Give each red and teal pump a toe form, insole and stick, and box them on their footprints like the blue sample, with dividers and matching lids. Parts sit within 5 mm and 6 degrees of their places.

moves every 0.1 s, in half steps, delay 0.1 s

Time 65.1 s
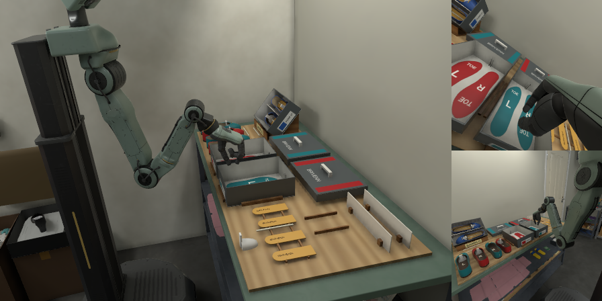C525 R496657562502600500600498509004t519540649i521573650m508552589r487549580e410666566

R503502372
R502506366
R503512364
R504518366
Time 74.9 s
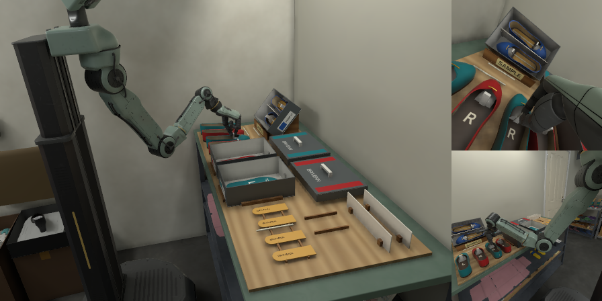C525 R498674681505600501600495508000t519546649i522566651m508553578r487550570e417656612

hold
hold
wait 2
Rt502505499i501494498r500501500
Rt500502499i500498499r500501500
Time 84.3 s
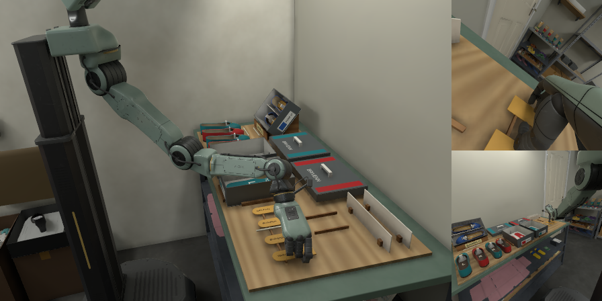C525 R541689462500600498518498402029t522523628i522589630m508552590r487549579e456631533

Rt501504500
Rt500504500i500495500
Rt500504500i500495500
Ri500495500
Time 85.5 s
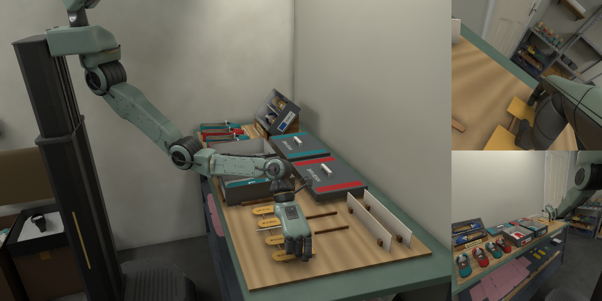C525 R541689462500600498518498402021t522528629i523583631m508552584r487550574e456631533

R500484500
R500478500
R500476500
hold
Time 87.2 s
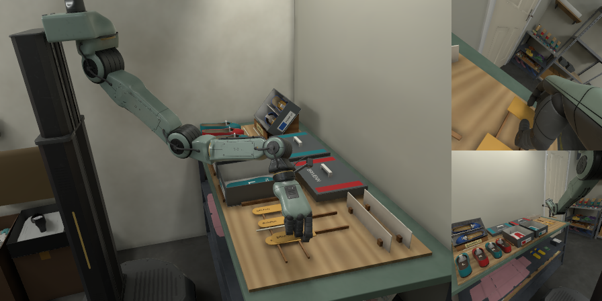C525 R541670462500600498518498402021t522528629i523583631m508552584r487550574e456620533

R500464502e498462502
R500462502e500462502
R500462500e500462500
R500462500e500462500
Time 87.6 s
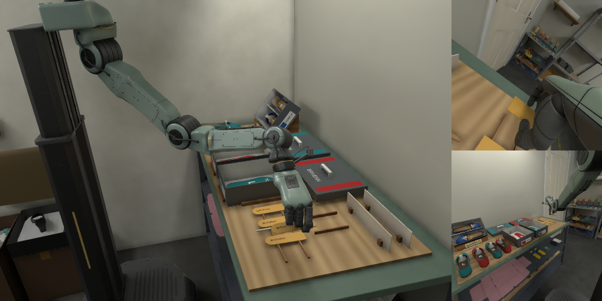C525 R541662462500600498518498402021t522528629i523583631m508552584r487550574e456611533

R500462500e498462500
R500464500e498462500
R500464500e500462500
R500462500e500462500
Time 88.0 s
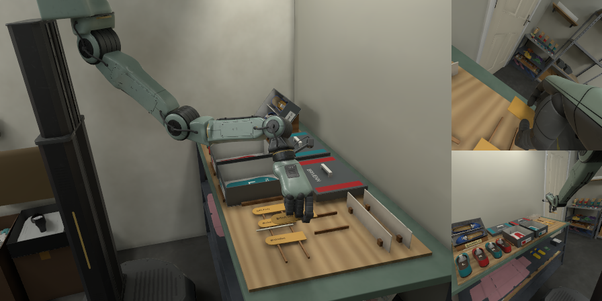C525 R541654462500600498518498402021t522528629i523583631m508552584r487550574e456603533

R500460500e498462500
R500462500e498462500
R500464500e498462500
R500464500e498462500
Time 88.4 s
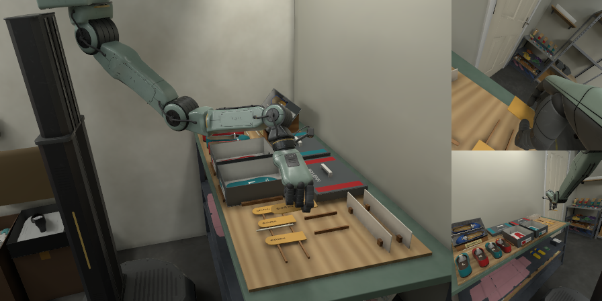C525 R541644462500600498518498402021t522528629i523583631m508552584r487550574e456592533

R500468500e498462500
R500478500e498468500
Re498482500
hold
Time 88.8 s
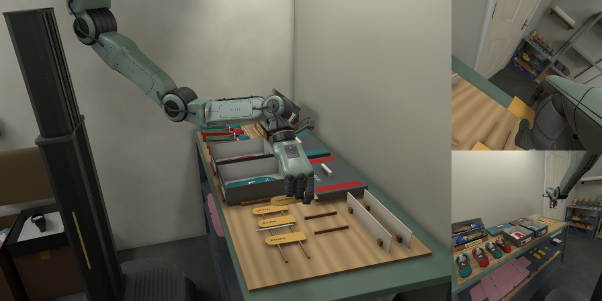C525 R541639462500600498518498402021t522528629i523583631m508552584r487550574e456586533

hold
hold
hold
R495494517500500498500
R490494538
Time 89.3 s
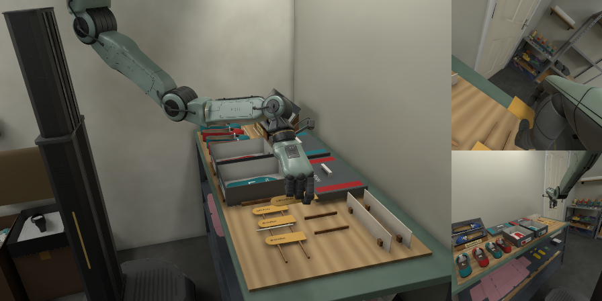C525 R541639462501600498518498402021t522528629i523583631m508552584r487550574e455587534

R482496566501500496500
R475498587501500494500
R470504606501500494500
R466508621503500493500
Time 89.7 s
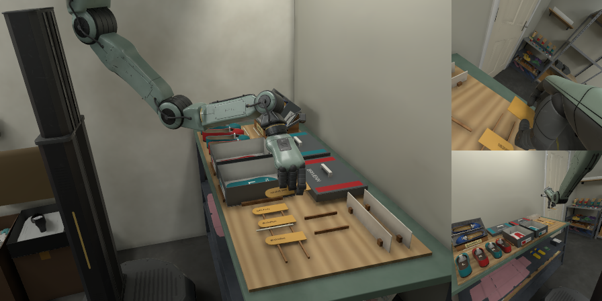C525 R538638475504600498518498402021t522528629i523583631m508552584r487550574e449597541

R463510629503500493500
R463512631503500493500
R463512631503500493500
R463512631503500493500
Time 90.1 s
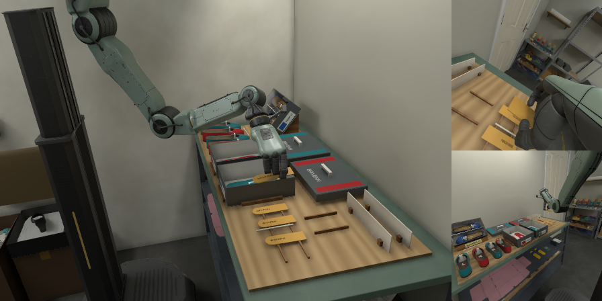C525 R529641505511599499518497402021t522528629i523583631m508552584r487550574e433612559

R463512631505500493500
R463512631505500493500
R463512631503500493500
R465512631503498493500
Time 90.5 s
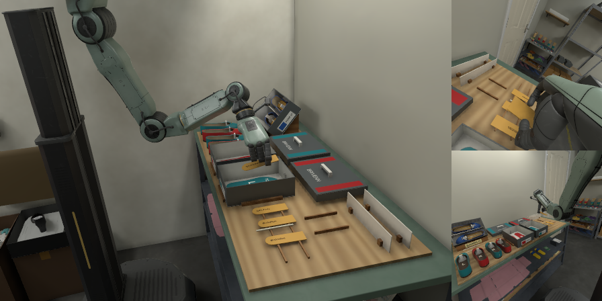C525 R521643534517598501518498402021t522528629i523583631m508552584r487550574e420619570

R465512631505498493500
R463512631505500493500
R463514631503500493500
R465514631503500493500
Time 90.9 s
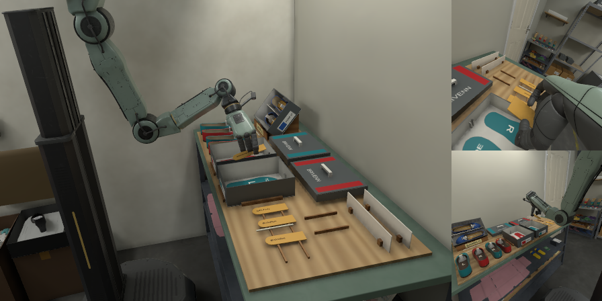C525 R515645559523597502518498402021t522528629i523583631m508552584r487550574e412621576

R465512631505500493500
R463512631505498493500
R463512631503498491500
R463512631503500491500
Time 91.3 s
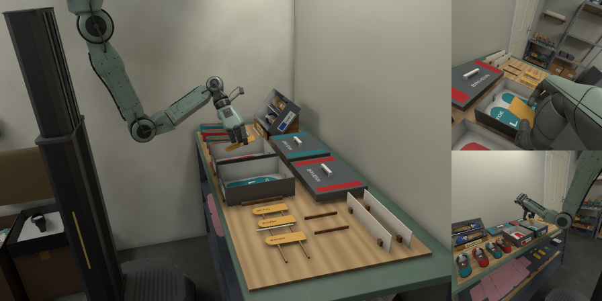C525 R507647587529596504518499402021t522528629i523583631m508552584r487550574e407622581

R466512633505500493500
R466512633505498493500
R465512631503498493500
R463512631503500493500
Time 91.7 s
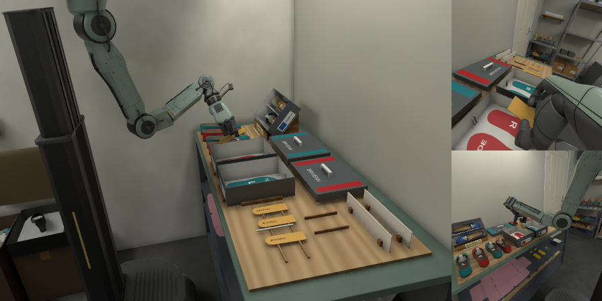C525 R498650619536593505518499402021t522528629i523583631m508552584r487550574e407620592

R464512633505500493500
R464514633505498493500
R466518633503498493500
R465522631503498493500
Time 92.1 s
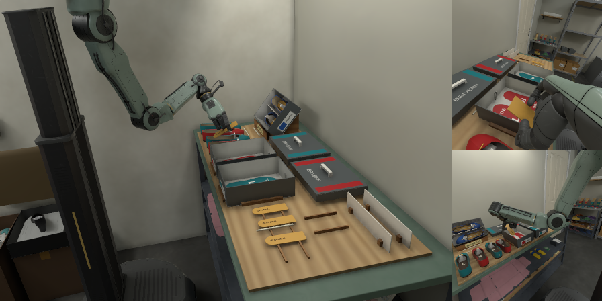C525 R492652644541591507518499402021t522528629i523583631m508552584r487550574e408617602

R466526623503498493500
R468530610503500493500
R477530587503500495500
R484528555
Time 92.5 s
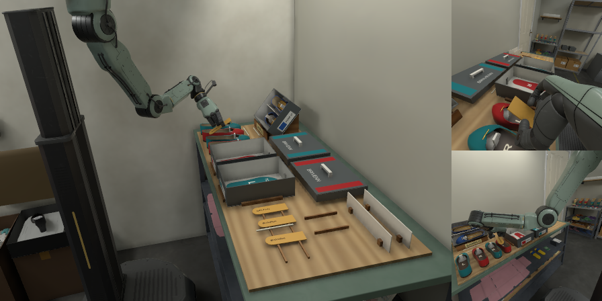C525 R485658670546588507518499402021t522528629i523583631m508552584r487550574e410609620

R492520528
hold
hold
R500500498502498500500
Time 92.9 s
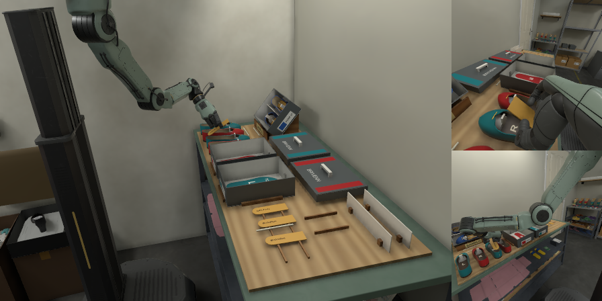C525 R483662678547588508518499402021t522528629i523583631m508552584r487550574e410605626

R500500500
hold
R502502502496500501500
R504506499490502502500
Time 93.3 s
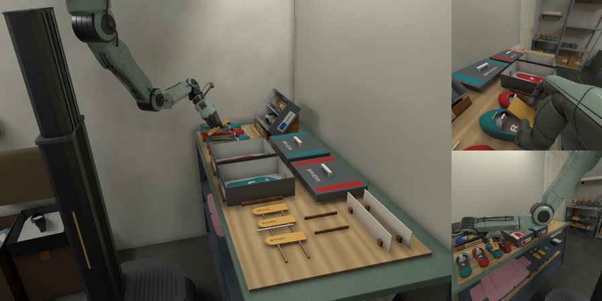C525 R483662678547588509519500402021t522528629i523583631m508552584r487550574e410606625

R504514499488502502500
R502524500490500502500
R500534502494500501500
R500544500
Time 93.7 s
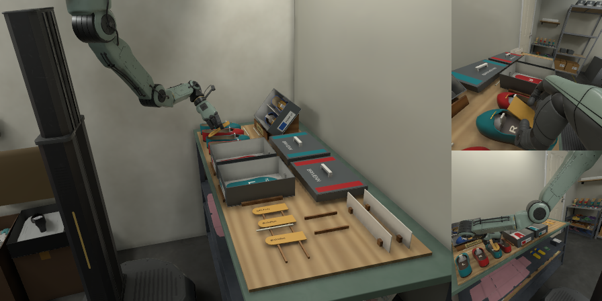C525 R483666678546589502518493402021t522528629i523583631m508552584r487550574e412602630

R500544500
R500540500
R500530500
R500520500
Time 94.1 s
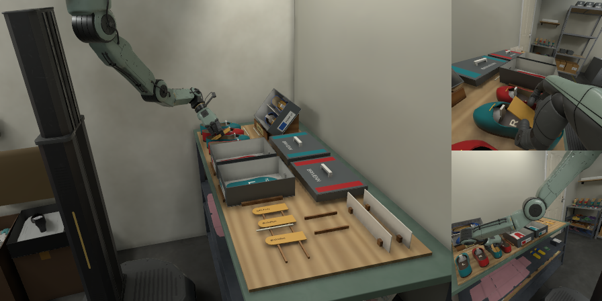C525 R484675678546589501518492402021t522528629i523583631m508552584r487550574e414598634

R500510500
hold
hold
hold
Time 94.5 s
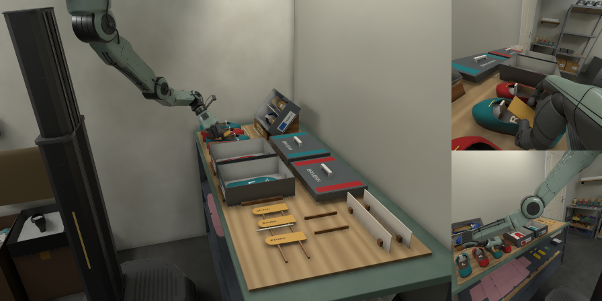C525 R483678678546589501518492402021t522528629i523583631m508552584r487550574e415597636

hold
hold
R498502498
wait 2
R500500500
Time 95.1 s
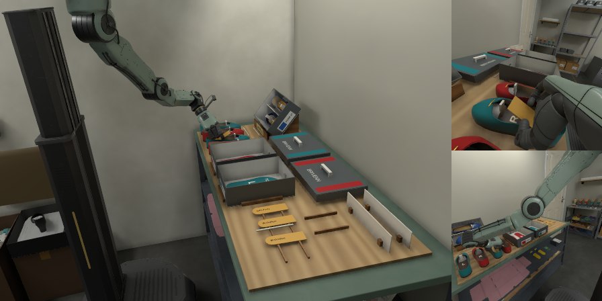C525 R483678678546589501518492402021t523528629i523583631m508552584r487550574e414597635

hold
hold
Rt500501500i500498499m500500499
Rt501500500i500499500m500501500
Rt500499500i500501500m500500501
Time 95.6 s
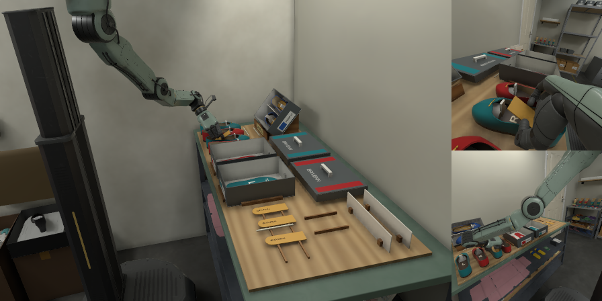C525 R483678678546589501518492402021t523528629i523583631m508553583r487550574e414597635

Rm500500501
Rt500498500i500502500
Rt500498500i500502500
Rt499496500i499503500
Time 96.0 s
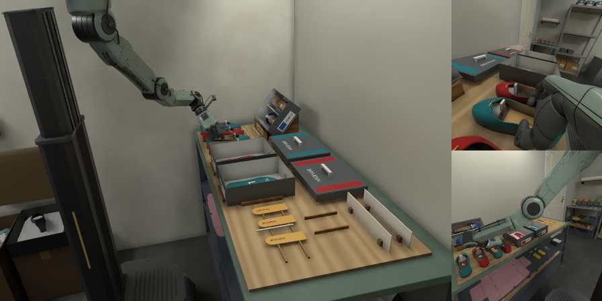C525 R483678678546589501518492402024t523526629i523585631m508553584r487550574e414597635

hold
hold
Rt500499500i500501500
R501492496
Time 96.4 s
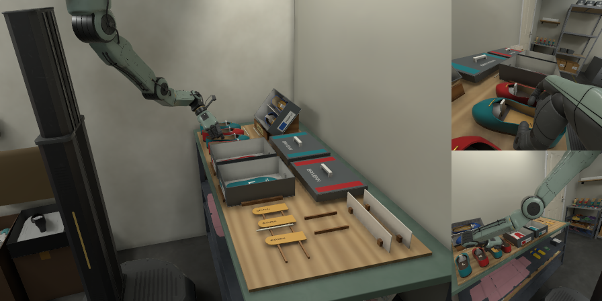C525 R483678678546589501518492402028t522523629i522587631m508553584r487550574e414597635

R504476489500500502500
R510468474t500501500i500501499m500500502r500499503
R515466455499500504500t500502500i500500499m500500504r500499504
R518468445499500504500m500500504r500499504
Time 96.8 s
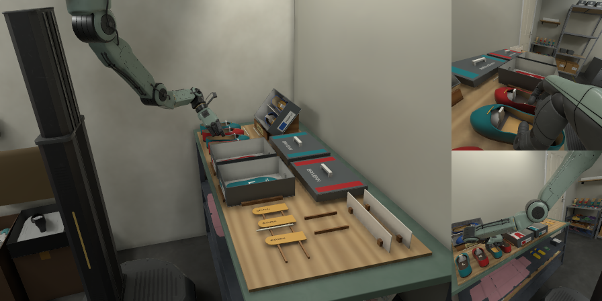C525 R485673674545589501518492402028t522523629i522588631m508553585r487549575e413602630

R523470438501500504500m500500503r500500503
R530472419499500506500
R536472403499500508500m500500501
R540476389499500508500
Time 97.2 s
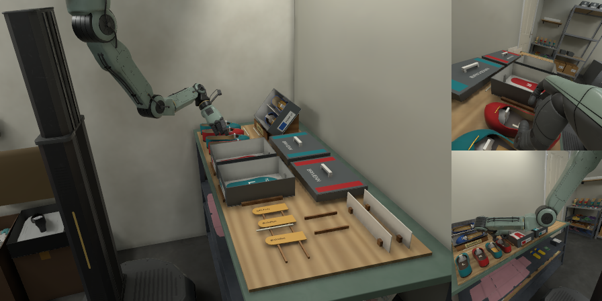C525 R491665656539592502519494402026t522525629i522588630m508552589r487549579e412613612

R544482376500502510500
R545492372498502510500
R547498371498500510500
R547500369498500510500
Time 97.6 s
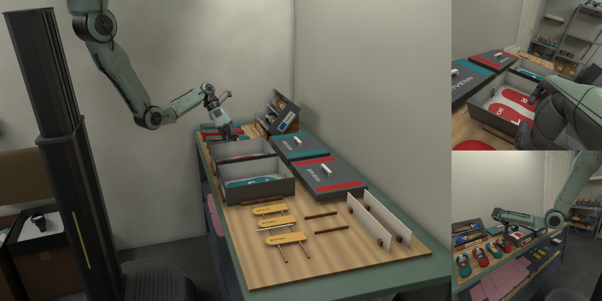C525 R500663628531595502519495402026t522525629i522588630m508552589r487549579e411618597

R547500369499502508500
R547500369499502508500
R547500369498500510500
R547502369498500510500
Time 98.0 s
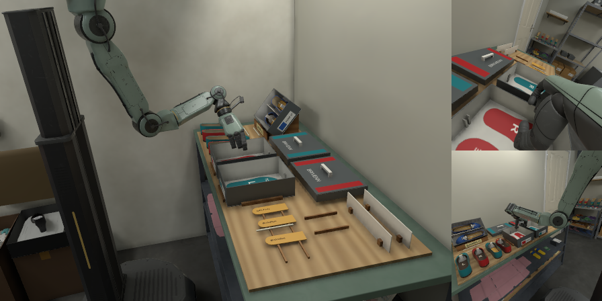C525 R509663603524597502519497402026t522525629i522588630m508552589r487549579e411620589

R549502371498500510500
R549500371497500509500
R549500369497502509500
R547500369498502510500
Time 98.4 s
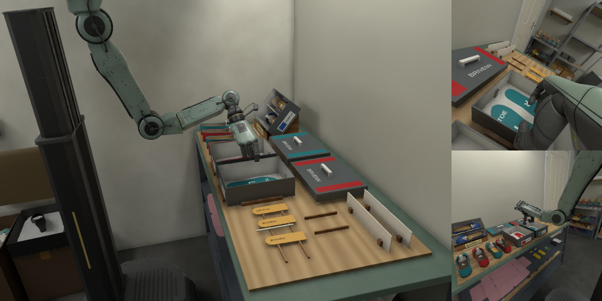C525 R518663574516599501520498402026t522525629i522588630m508552589r487549579e416620581

R549500369500500510500
R549502369500500510500
R547504369498500510500
R546510378497500509500
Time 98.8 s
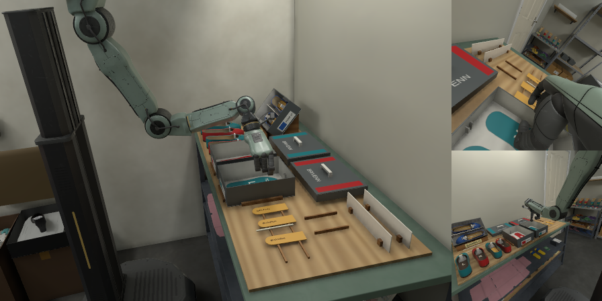C525 R529664542505600502520501402026t522525629i522588630m508552589r487549579e430614571

R542520388497502509500
R530528419499502506500
R519528453498500502500
R509518480
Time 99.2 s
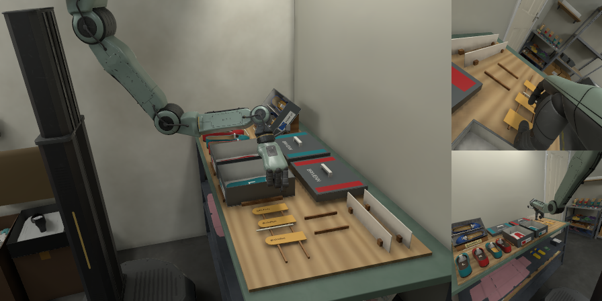C525 R535669524500600501519501402026t522525629i522588630m508552589r487549579e440609564

R503506495
hold
hold
hold
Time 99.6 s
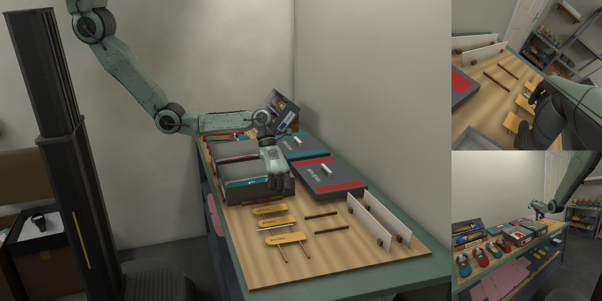C525 R536670523501600501519501402026t522525629i522588630m508552589r487549579e440608564

hold
R498512500498500500500t500498500i500502500
R496526499496500501500
R496538499494502501500
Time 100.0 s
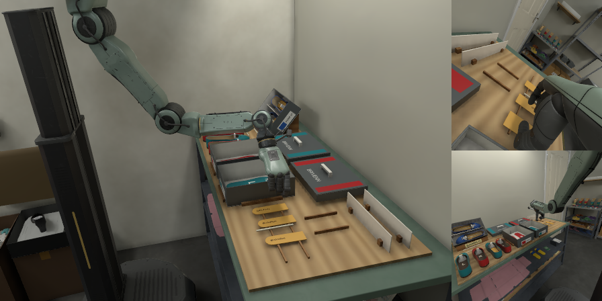C525 R535673523500600499519499402028t522523629i522589630m508552589r487549579e440608564

R496542499
R498544500
R500546500500500498500
R500544500
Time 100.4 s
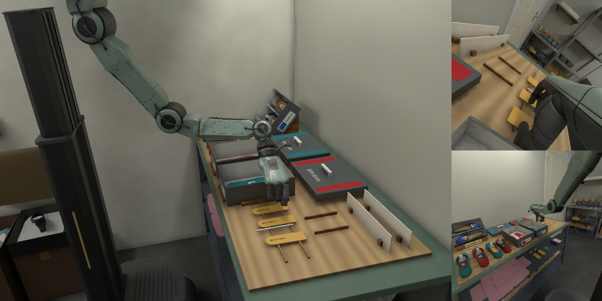C525 R535681523500600497518498402029t522523629i522590630m508552589r487549579e441608564

R500540500
R500526498500502500500
R499512496500506500500
R501504494500508500500
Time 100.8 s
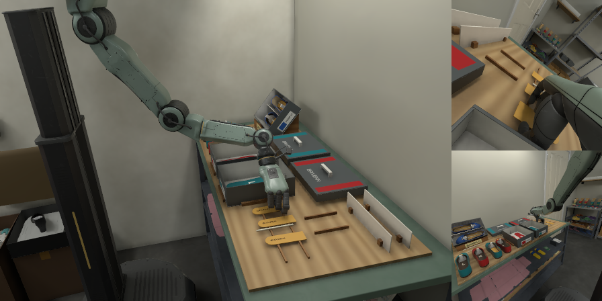C525 R535689522500600498516498401029t522523629i522589630m508552589r487549579e444606564

R501504494500510500500
R501504494500510500500
R499504494498508500500
hold
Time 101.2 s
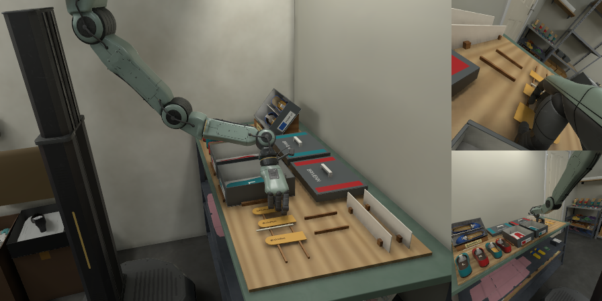C525 R535689521501600497510497401029t522523628i522589630m508552589r487549579e448603563

Rt500500501
R498504500
hold
Rt500501500i500499500
R498504500502500500500t500504500i500495500
Rt500505500
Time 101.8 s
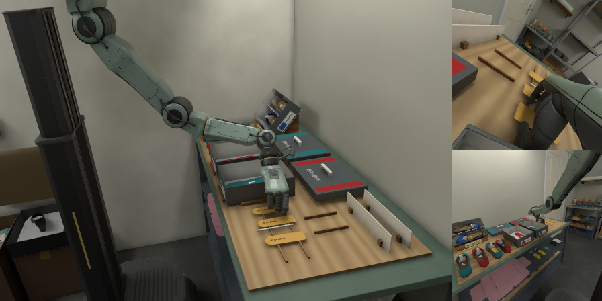C525 R535689521501600498509498400027t522524629i522588630m508552589r487549579e448603563

Rt500505500i500495500
R498502500500500502500i500495500
Rt500503500
Rt500499500i500499500
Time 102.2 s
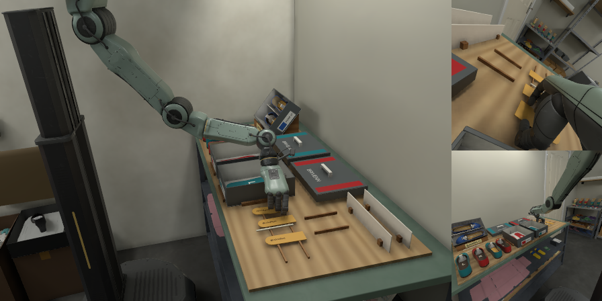C525 R535689521500600498509498400021t522528629i523583630m508552589r487549579e448603563

Rt500500499i500499499m500500497r500500498
Rt500502499i500497499m500500496r500500496
Rm500500496
Rm500500497r500500497
Rm500500497r500501498
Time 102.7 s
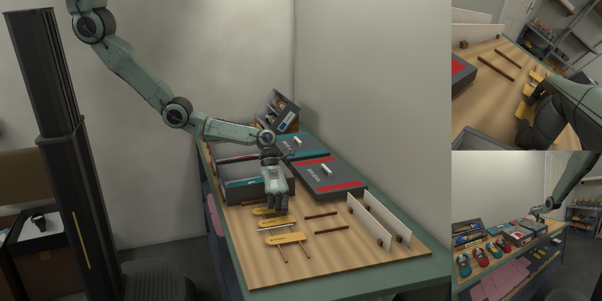C525 R535689521500600498509498400021t522528629i523584630m508553585r487549575e448603563

hold
hold
R498486500
R498466500
R500438502
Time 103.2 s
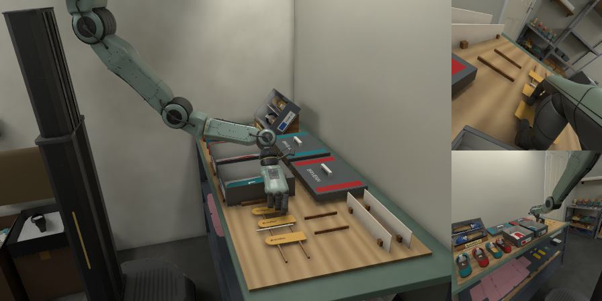C525 R535687521500600498509498400021t522528629i523584630m508553583r487550574e446605563

R501416504
R495408519
R488410538502500498500
R478428566501498496500
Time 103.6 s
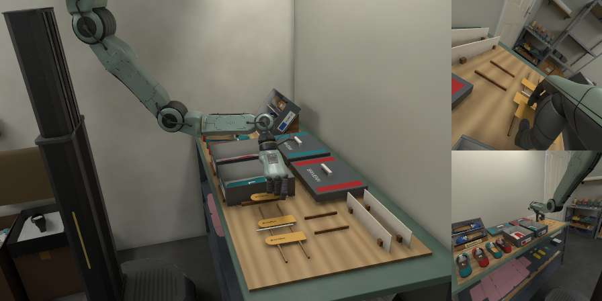C525 R534669524501600498509498400021t522528629i523584630m508553583r487550574e440609566

R471448589501498494500
R466470608501498494500
R462484619501498492500
R459492626501498492500
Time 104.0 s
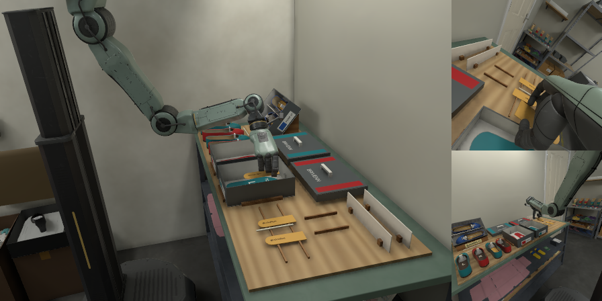C525 R529659541506600499510498401021t522528629i523584630m508553583r487550574e433613572

R459494626503498491500
R461494625503498491500
R461494625503498491500
R459494626503498491500
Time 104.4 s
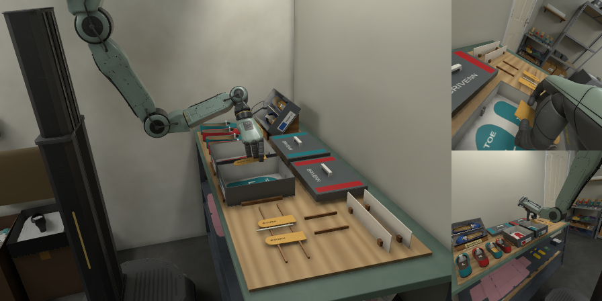C525 R519657571514599499512498401021t522528629i523584630m508553583r487550574e420618582

R459494626505496493500
R461494625505496493500
R461494625503498491500
R459496628503498491500
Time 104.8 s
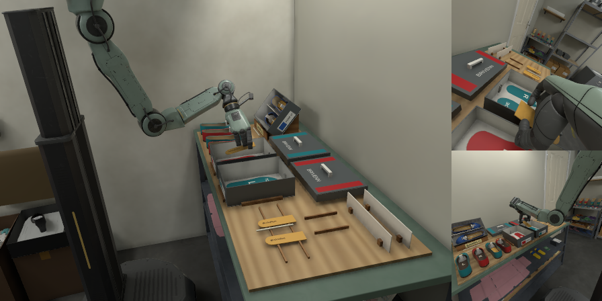C525 R512655595520598501514499401021t522528629i523584630m508553583r487550574e416619587

R459496628503498491500
R461494625503498491500
R461492625505496491500
R459498626505496493500
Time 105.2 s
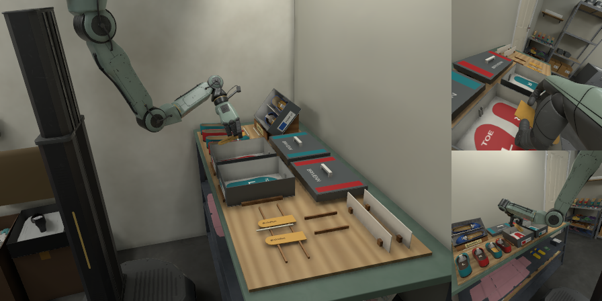C525 R503654623528596502515498401021t522528629i523584630m508553583r487550574e414617597

R460504623505498491500
R464524611503498493500
R470544594503498495500
R480546566503498495500
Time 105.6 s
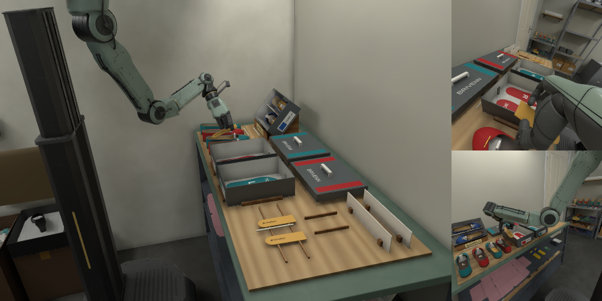C525 R495656649534594505516499401021t522528629i523584630m508553583r487550574e414613608

R490536538
R494520515502498500500
R499506504
hold
